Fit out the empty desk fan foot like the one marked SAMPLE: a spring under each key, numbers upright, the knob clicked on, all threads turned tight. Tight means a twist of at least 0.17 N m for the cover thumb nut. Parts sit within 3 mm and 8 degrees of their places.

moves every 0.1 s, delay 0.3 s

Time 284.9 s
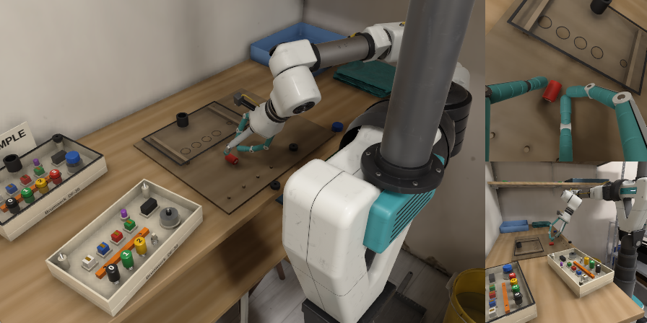C540 R499664462458580543571500570020t500465700i506504700m494503700e608595471

R500515498
R499510498
R498505497
R498502497
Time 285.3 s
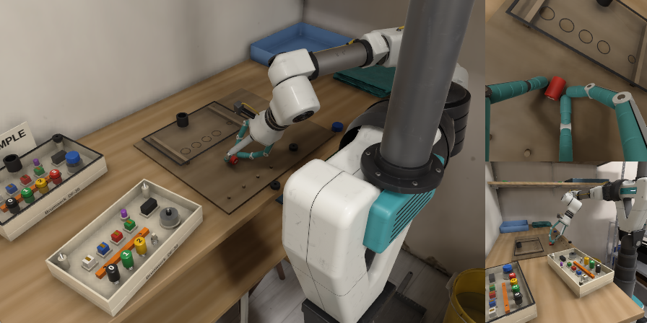C540 R499670462458580543571500570020t500465700i506504700m494503700e607597471

hold
hold
hold
hold
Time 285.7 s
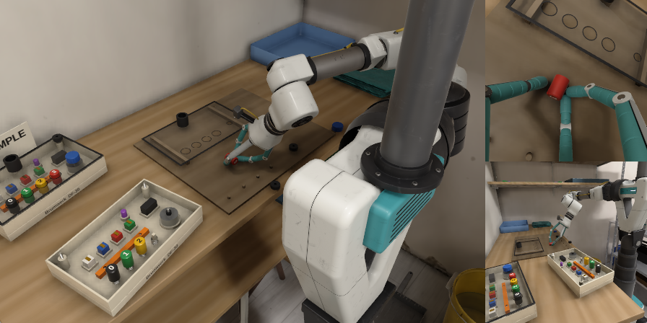C540 R499671461458580543571500570020t500465700i506504700m494503700e606598472

hold
Rt500504500
hold
hold
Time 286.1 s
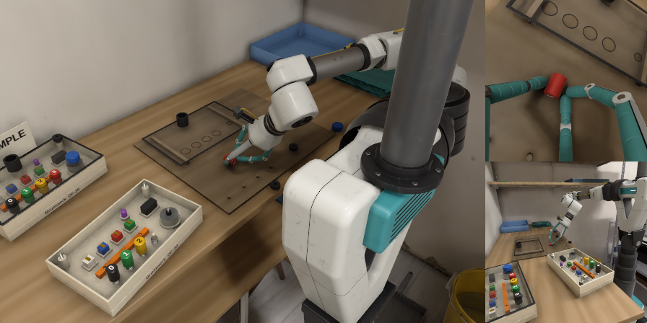C540 R499672461458580543571500570020t500465700i506504700m494503700e606598472

Rt500504500
hold
Rt500504500
Rt500504500
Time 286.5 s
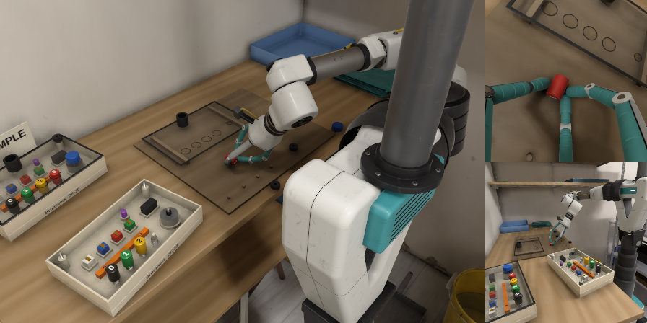C540 R499672461458580543571500570017t500469700i506504700m494503700e606598472

Rt500505499
Rt500505499
Rt500505499
hold
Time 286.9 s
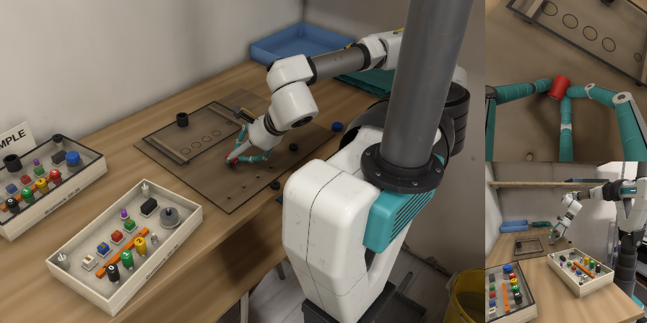C540 R499671461458580543571500570016t500472700i506504700m494504700e606598472

Rt500505499
hold
hold
R500488498
R500479498499501499500
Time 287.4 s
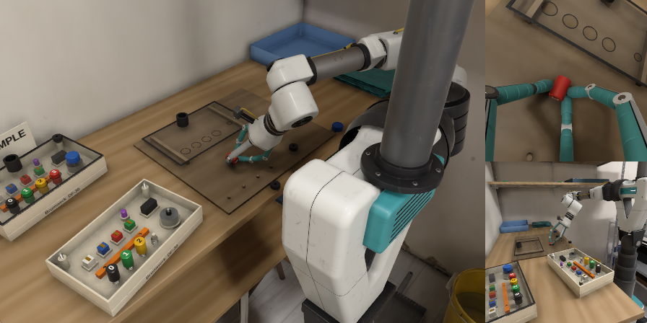C540 R499671461458580543571500570015t500474700i506505700m494505700e606598472

R498475495491502497500
R496479491482504493500
R492484487472507490500
R490488483466509486500
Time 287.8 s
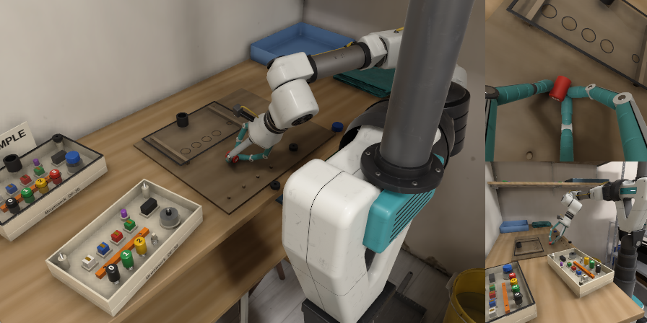C540 R499668461458580543571500570015t500474700i506505700m493505700e606596472

R488491481461511483500e472498508
R487494479459512481500
R487496480458512478500
R488498481458512477500
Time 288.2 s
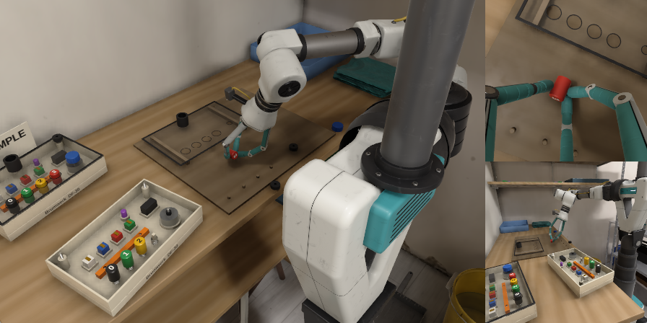C540 R498664456471594520577511563015t500474700i506505700m493505700e600594474

R489500483460512475500
R490502484462512474500
R490504486465511474500
R491507487469509476500
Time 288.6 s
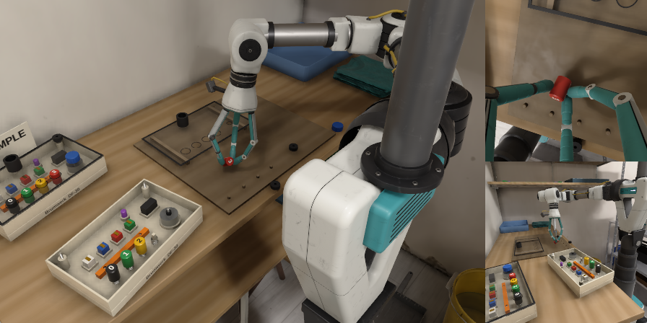C540 R495664448493597477588517544015t500474700i506505700m493505700e586598476

R493510490476507481500
R496513493483504486500
R499513495490502492500
R500511497496501496500
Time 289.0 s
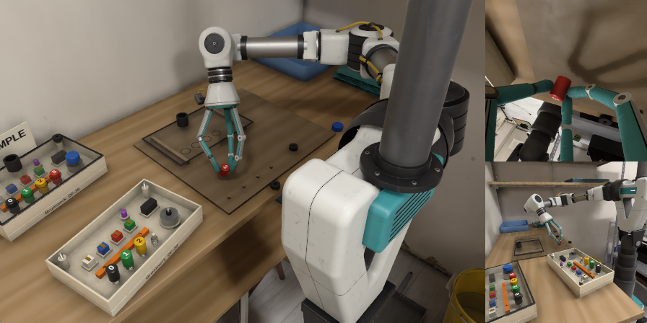C540 R493665441513580441596506529015t500474700i506505700m493505700e572606476

R500508498
R500505499
hold
hold
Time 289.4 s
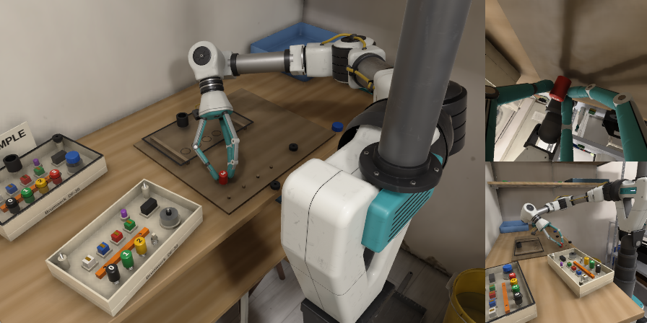C540 R493668439518570431597500526015t500474700i506505700m493505700e568610475

hold
hold
Rt500497500i500497499m501497499
Ri501496499m501496499
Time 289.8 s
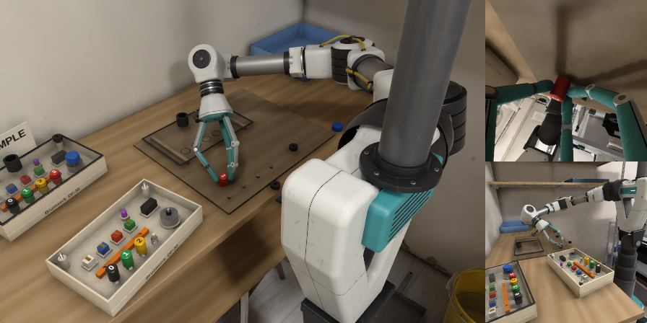C540 R493669440518571432597500526015t500474700i506505700m493505700e568610475

Rm502495499
Rt500498499i500498499m502497498
Rt500498499
Rt500498499i498501499m501500499
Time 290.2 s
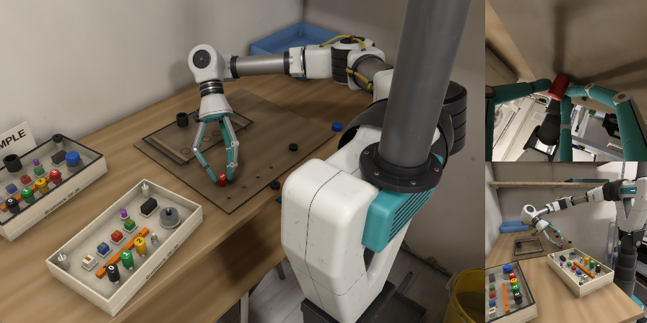C540 R493670440518571432597500526016t500470700i506502699m494502700e568610475

Rt500496500i499502500m501502500
Rt500495501m500502501
hold
Rt500499500
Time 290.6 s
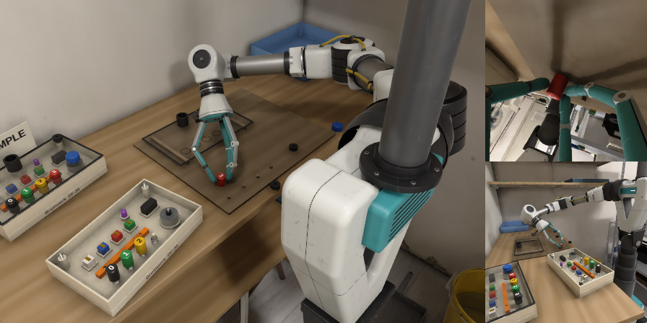C540 R493669440518571432597500526018t500467699i506502699m495502699e568610475

hold
Rt500501500
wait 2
R502499499
R504497500
R504491502
R502483503e502491502
R500474504e499486503
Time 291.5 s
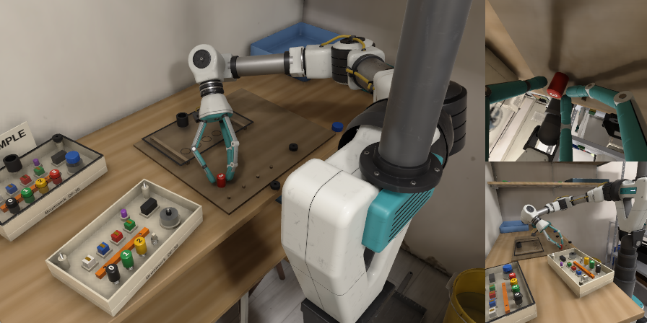C540 R493669440518571432597500526020t500464700i506503699m494503700e568610475

R499469504
R499474502
hold
hold
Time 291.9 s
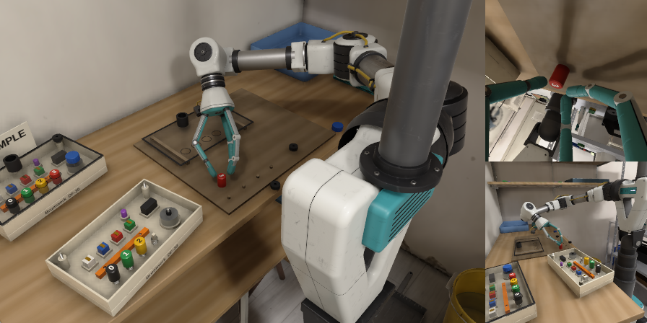C540 R494663441518571432597500526020t500464700i506503699m494503700e569606476

R500497499
hold
hold
R500495497508505498500t500512500i514508501m486508500
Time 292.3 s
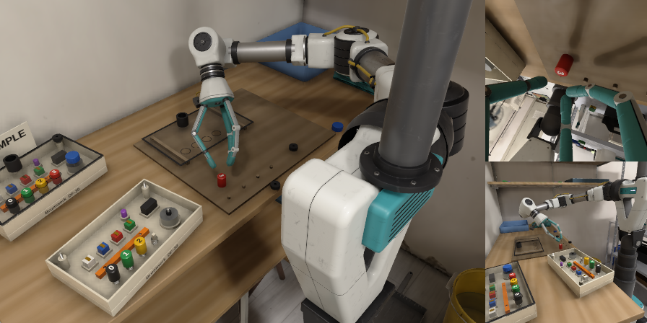C540 R494659442518571432597500526020t500464700i506503699m494503700e569605476

R499492495518511495500
R498488492528518494500i512507500m488507500
R497488488533523494500
R495489486536527496500t500501500
R494492485537529498500
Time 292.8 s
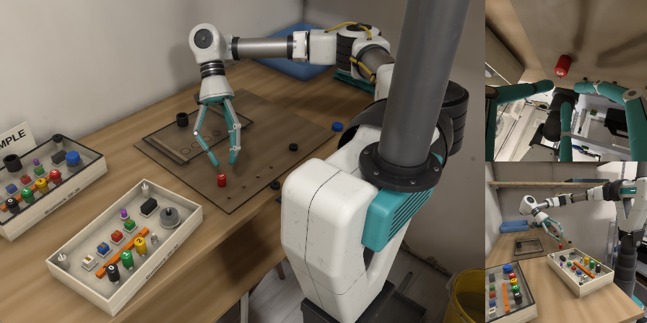C540 R493658442516579441598493516033t500476700i519511700m481511700e571601477

R494495485536529500500
R494499485533528502500
R495505488526524503500
R497508492519518504500
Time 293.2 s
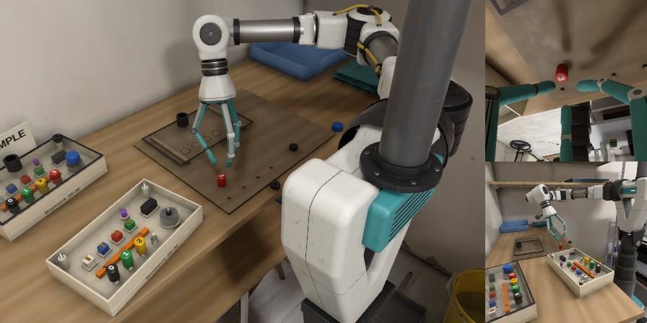C540 R491657440507596474598488482034t500477700i521512699m480512700e573591478

R499508495511511503500
R500504498506506502500
hold
hold
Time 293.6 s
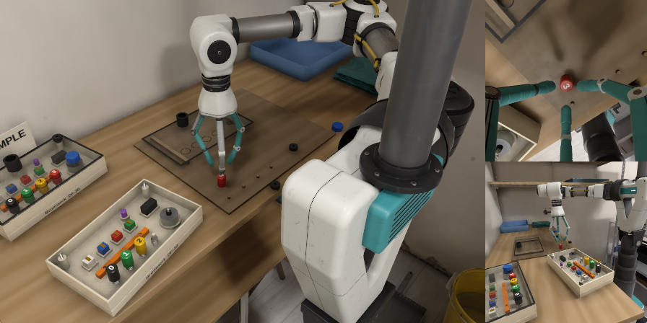C540 R489659439500600498591499459034t500477700i521512699m480512700e569587478

hold
hold
R501501498500492499500
R501503497500485499500
R501505497500478500500
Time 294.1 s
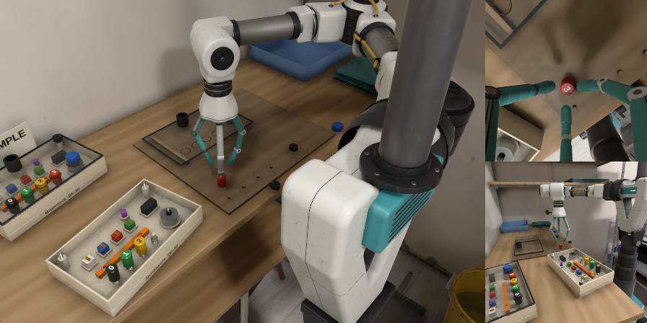C540 R489660439500600500590500457034t500477700i521512699m480512700e569587478

R500505497500477500500
R500505497500483500500
R500506497
R500512498e502503500
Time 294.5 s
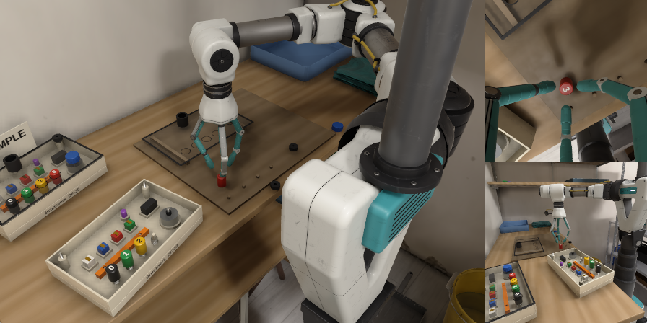C540 R490661439500600500597500475034t500477700i521512699m480512700e569588478

R501517498
R501518498
R500515498
R500509499
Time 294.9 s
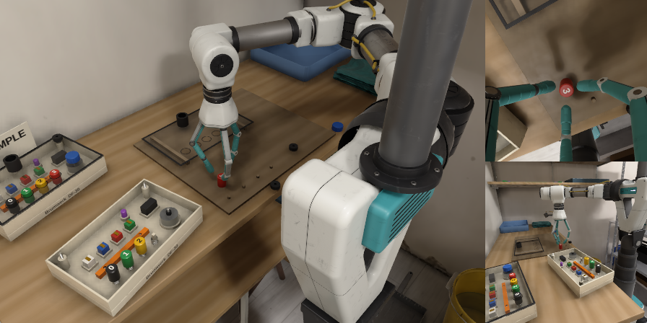C540 R490665438501600500599499483034t500477700i521512699m480512700e569589478

hold
hold
hold
hold
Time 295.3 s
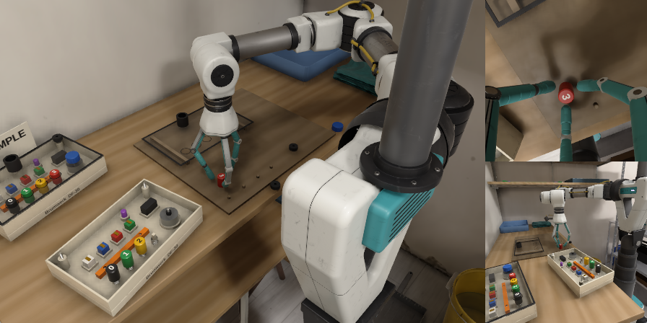C540 R490669438501600500599499483034t500477700i521512699m480512700e568591477

Rt500505500i496498500m505497500
hold
Rt500506500i496498500m505497500
Rt500505500i496498500m505497500
Rt500505500i496498500m505497500
Rt500506500i496498500m505497500
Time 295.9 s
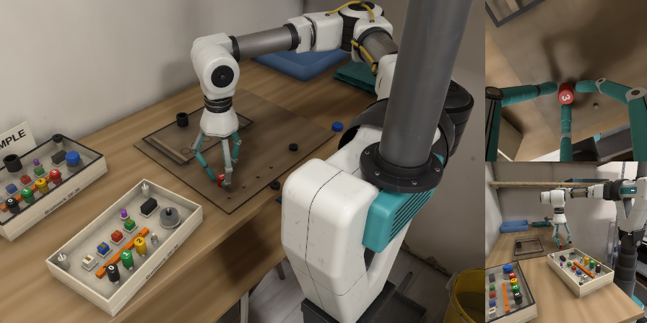C540 R490669438500600500599499483026t500481700i517510699m484509700e569591477

Rt500503499i497498499m503498499
Rt500506497i492495497m509495496
R500494498500498500500t500507497i490494496m510494495
R499484497500496500500i491495497
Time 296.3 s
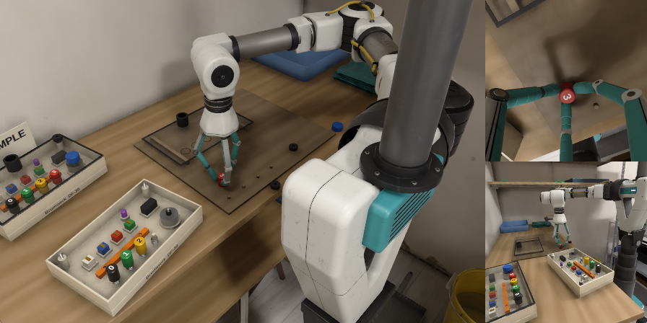C540 R490669438500600500599499483019t500486700i515509700m487508701e569591477

R495476491500489500500m509495497
R489474481500480500500
R482476471501470500500
R476479461500462500500
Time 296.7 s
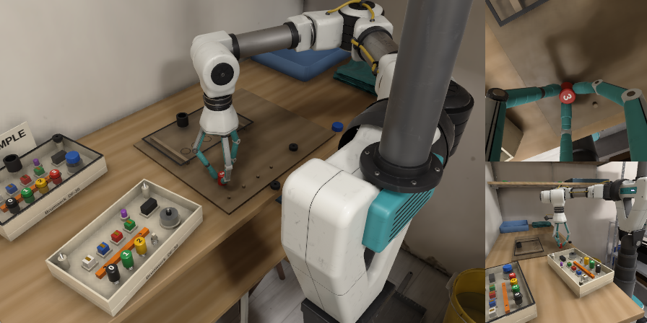C540 R489666438500600499599500487018t500486699i515508699m488507699e568589477

R472481456500457500500
R470483453500454500500e451491489
R469485452500451500500e449491486
R469487451500450500500e450492484
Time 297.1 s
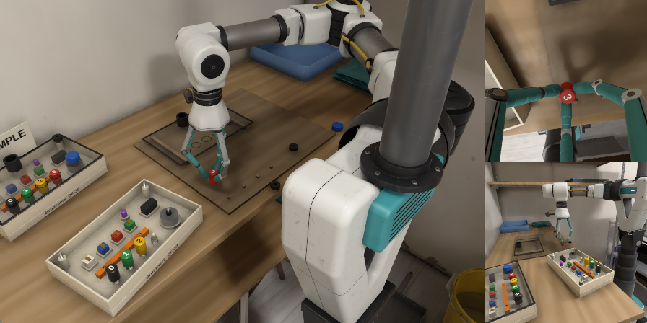C540 R483659428500600500597500524018t500486699i514508699m487508700e556586476

R469489451500449501500
R469490451500449501500
R470492451500450501500
R471494452500451500500
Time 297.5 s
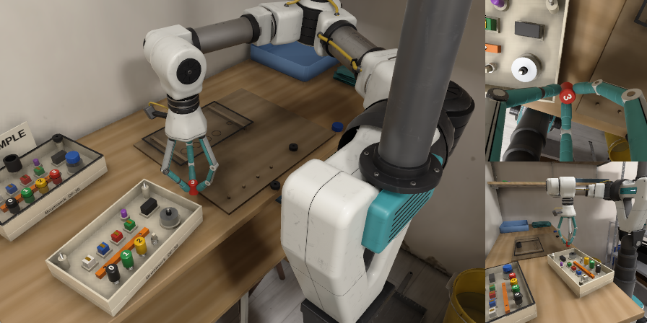C540 R472655413501600500571499571018t500486699i514508699m487508700e538584471

R472497455500454500500
R475500460500457500500
R480506468500464501500
R487512477500472501500t500506498i490496496
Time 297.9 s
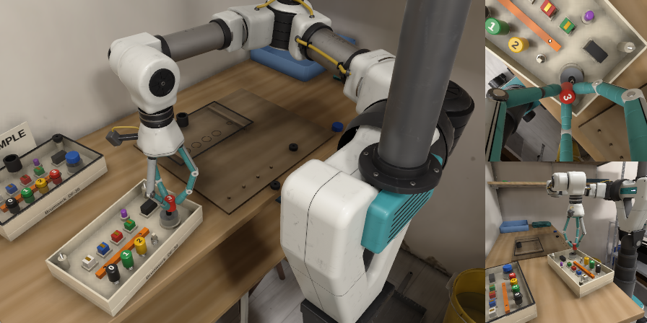C540 R462653398500600501524499597018t500486699i514508699m487508700e522583463

R493514486500482501500
R497510494500490500500
hold
hold
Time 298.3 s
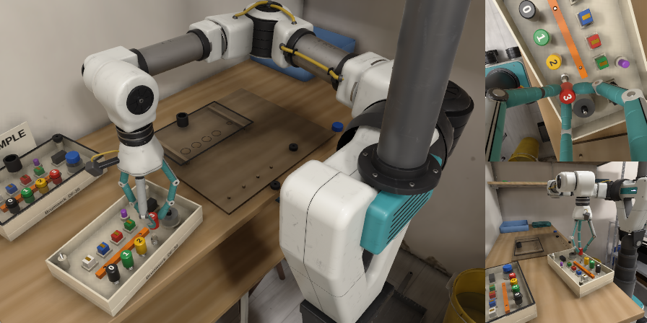C540 R457656390500600501489499599018t500486699i514509699m487508700e514585457

hold
hold
R500499498501504499500
R499500497502507498500
R499500496502507498500
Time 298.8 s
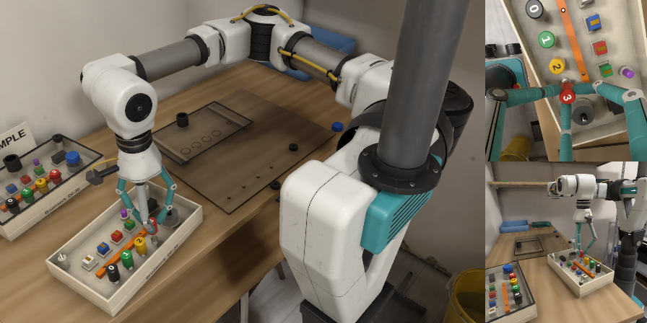C540 R457657390500600501485499599018t500486699i514509699m487508700e514586457

Ri492495497
R500501497501502499500
R501502498
R501504498
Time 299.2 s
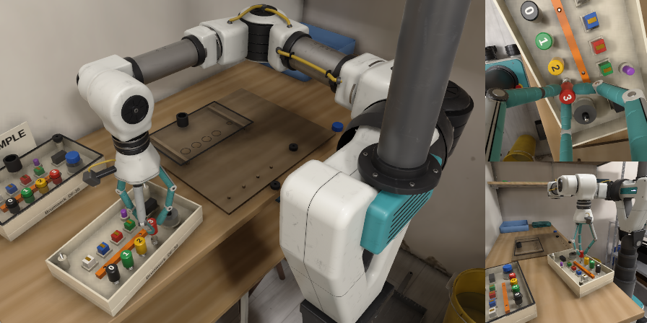C540 R456657389502600502492498600018t500486699i514509699m487508700e512585456

R500506498
R500507499
R500507499
R500506499
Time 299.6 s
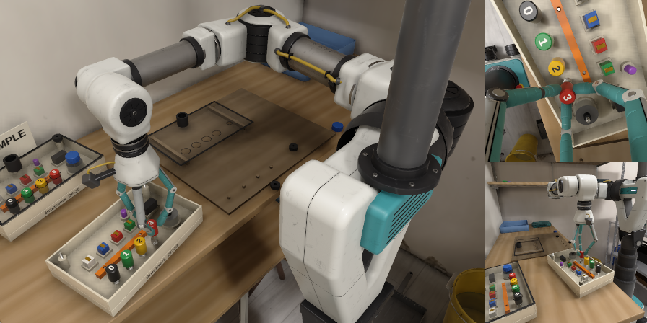C540 R457659389502600502492498600018t500486699i514509699m487508700e512586455

R500505499
R500505499
R500505498
hold
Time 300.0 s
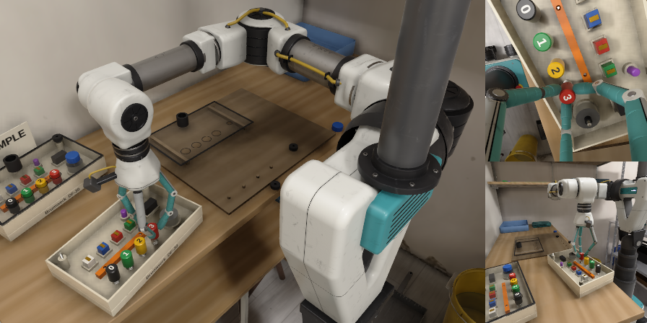C540 R457661389502600502492498600018t500486699i514509699m487508700e512587455

hold
hold
hold
hold
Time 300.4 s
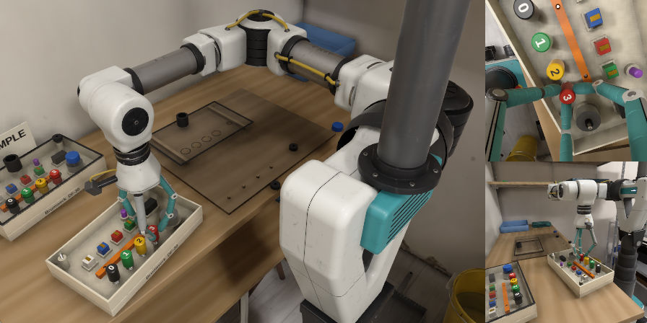C540 R457662389502600503492498600018t500486699i514509699m487508700e512588455

Rt500504499i493496498m507496497
Rt500501499i498499499m503499499
Rt500499500i501500500m499500500
Rt500499500i501501500m499501500
Rt500498500i502501500m498501500
Rt500497500i502501500m498501500
Rt500494500i505502500m495503500
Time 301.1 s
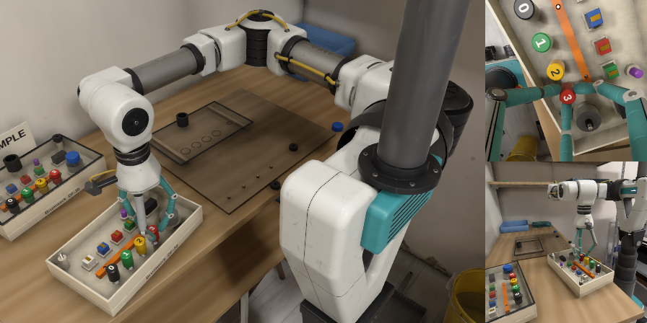C540 R457662389502600503492498600020t500485699i515510699m486508700e512588455

Rt500489500i509505500m491505500
Rt500488500i509505500m490505499
Ri505503500
Ri502501500m497502500
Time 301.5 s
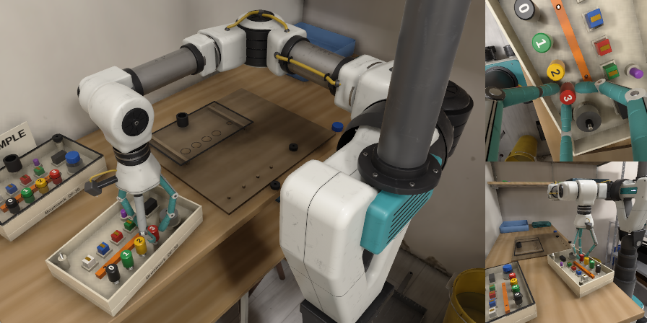C540 R457662389502600502492498600029t500480699i519511699m482511700e512588455

hold
R500499499
hold
hold
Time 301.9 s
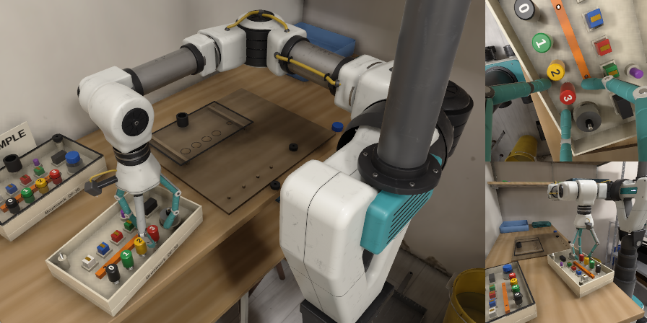C540 R457662389502600502492498600048t500470699i526516699m474516699e512588455

hold
R500497499
R500488499
R500479502
R500475517500501500500
R500477534
R500482551500502500500
R501487562500502500500
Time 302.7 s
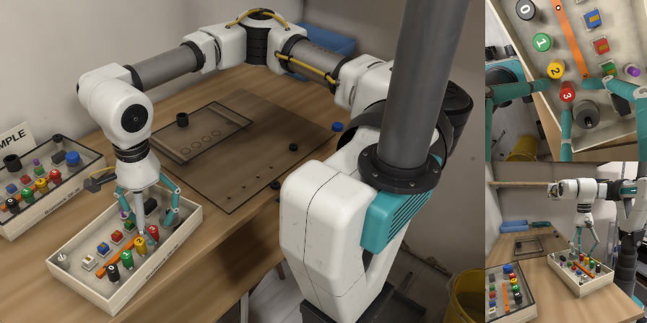C540 R457659390502600502492498600048t500470699i526516699m474516699e513586456

R501490567500502501500
R501492569500502501500
R501494570500502501500
R500495570500503500500e536496518
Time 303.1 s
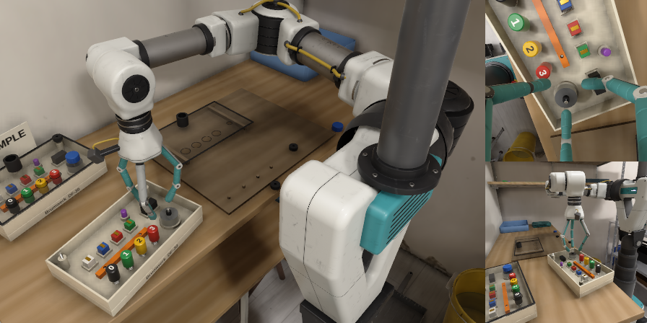C540 R457653406502600502494498600048t500470699i526516699m474516699e524584464

R500496570500503500500e532499515
R500497570500503500500e530498513
R501498570500503501500
R501498570500503501500
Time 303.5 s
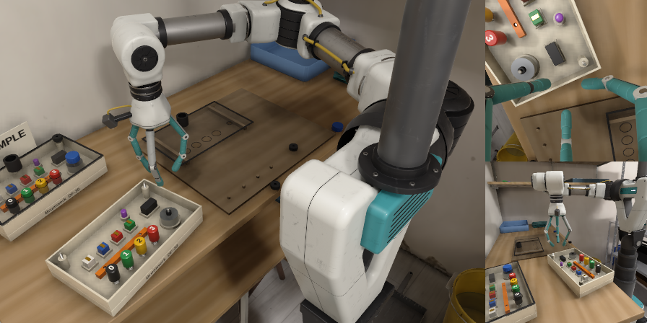C540 R458651428502600501497499600048t500470699i526516699m474516699e536583470

R501498570
R500499569501503500500
R500501569501503500500
R500502569
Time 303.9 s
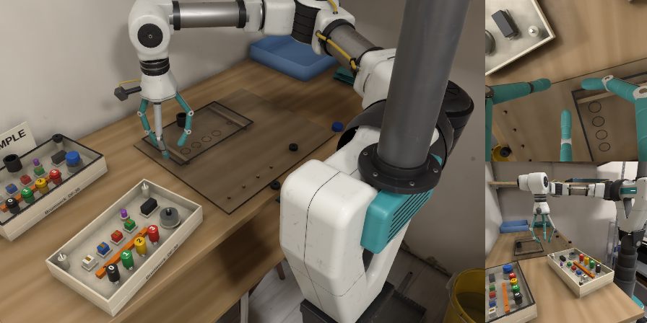C540 R458651451501600500500500600048t500470699i526516699m474516699e544583473

R501503569500502501500
R501503568500502501500
R501505562500502501500
R500507554501502501500
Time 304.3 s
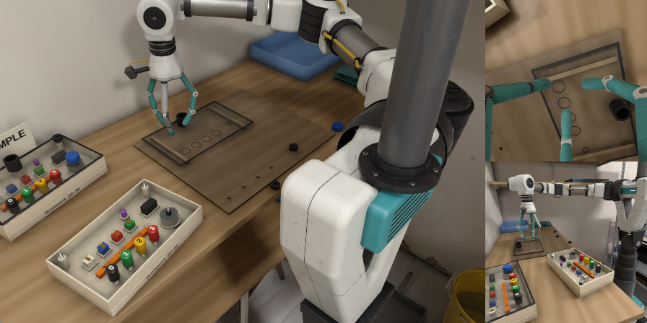C540 R458652474501600500503500600048t500470699i526516699m474516699e547584474

R500511540501502501500
R500514527
R501511514501501500500
R501506506
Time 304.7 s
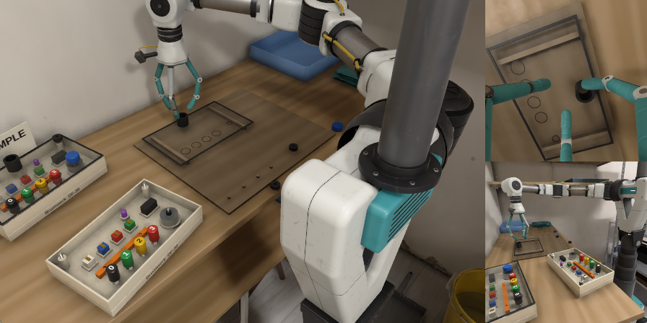C540 R459654494500600499505501600048t500470699i526516699m474516699e546585474

R500501501
hold
hold
hold
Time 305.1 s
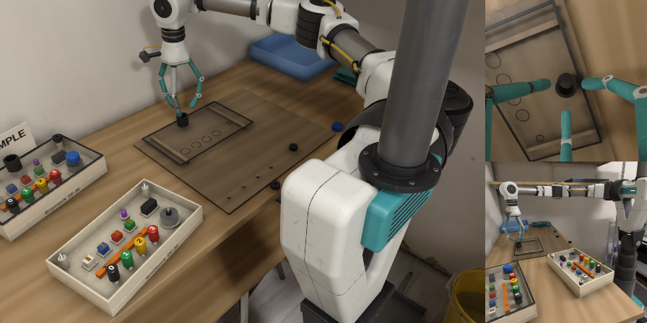C540 R459657499500600500506500600048t500470699i526516699m474516699e545587473

hold
R500498498
hold
R500498498
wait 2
R500504497
R500510496
R501521496
R501527497
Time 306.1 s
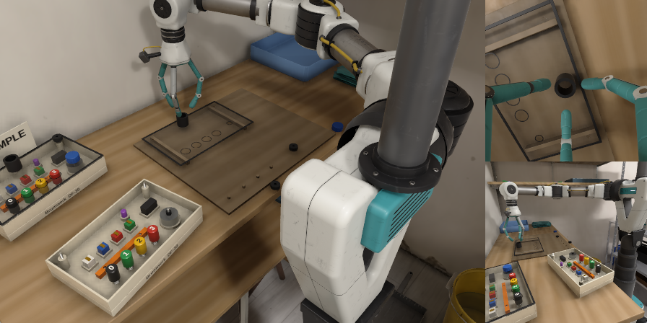C540 R459657499500600500506500600048t500470699i526516699m474516699e545587473

R501526498
R500520499
R500510499
hold
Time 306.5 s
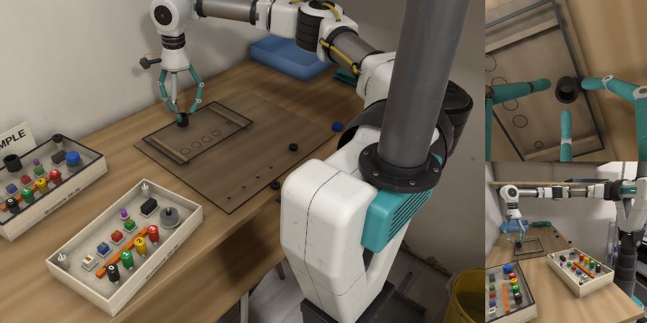C540 R459664498500600500506500600048t500470699i526516699m474516699e545590473

hold
hold
hold
Rt500504500i496497500m504497500
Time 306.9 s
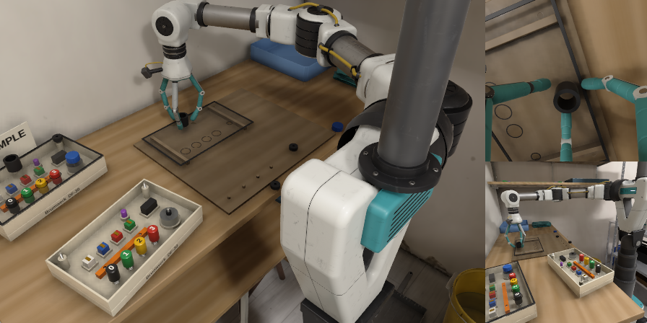C540 R459668499500600500506500600048t500470699i526516699m474516699e545592473

hold
Rt500504500m504497500
Rt500504500i496498500m504498500
Ri496498500m504498500
Rt500504500m504498500
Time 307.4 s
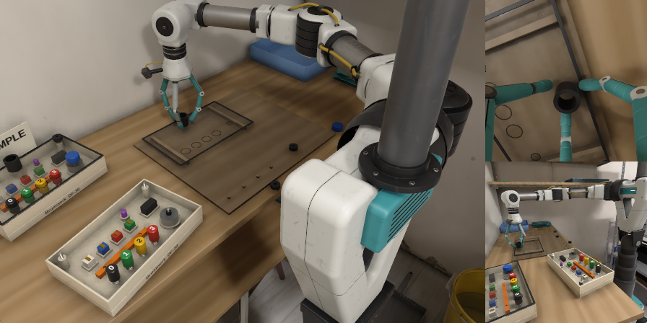C540 R459668499500600500506500600039t500474699i522513699m478513699e545592473

Rt500504500i496498500m504498500
R500499498i496498500m504497500
Rt500499500i499500500m501499499
Rt500505499i493496498m508495497
Rt500511497i486492495m515492495
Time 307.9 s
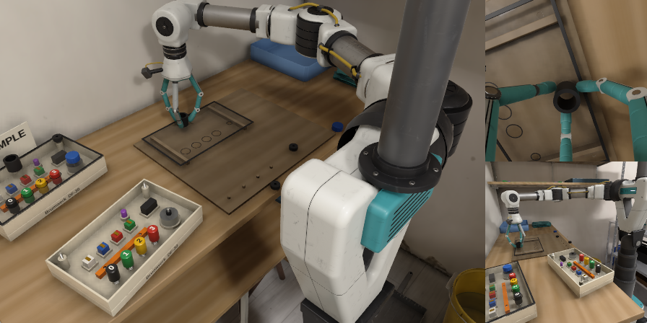C540 R459668499500600500506500600031t500478699i519511700m481510700e545592473

Rt500515496i481489493m520489493
R500493499
R500483499t500513496
R498473491i482491493
R495467477500499500500
R490468460500498499500
R486471446500497499500
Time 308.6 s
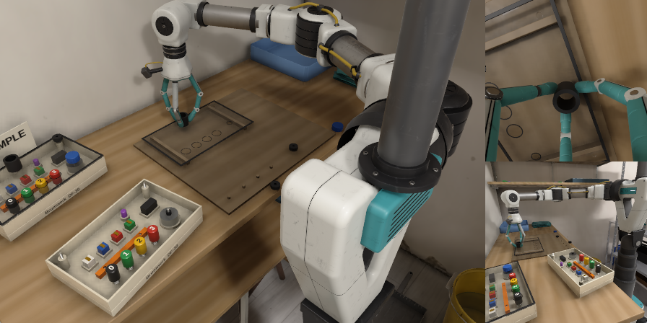C540 R459666499500600500506500600027t500480699i517509699m482510699e545590473

R483476437499497499500m521489492
R482479432499496499500
R482481430499496498500
R483483430499496498500e477492490
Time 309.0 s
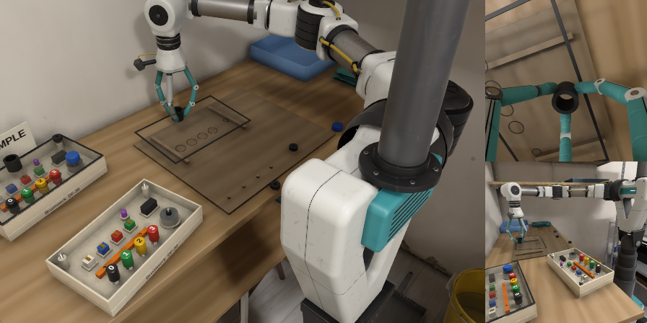C540 R456657487500600500504500600027t500480699i517509698m482510699e543586473

R482485430500496498500e474492488
R482486430500496498500e472491486
R482487430499496498500i483492495
R482488430499496498500
